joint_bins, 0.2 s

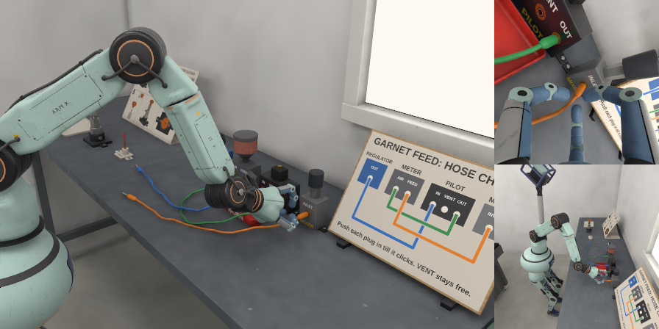R joints 30 44 107 -50 -44 83, 603 -223 911, 85 9 -52, 35 -83 43, 21, tips 0 -20 133, 15 9 131, -16 9 132. Torso joints 291. Base. Camera -89 -1036 1533, 51 75 -42, 83 -56 0

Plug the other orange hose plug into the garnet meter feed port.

131 112 148 98 122 133 51 128 129 128 128 128 128 129 127 129 128 128 128 128
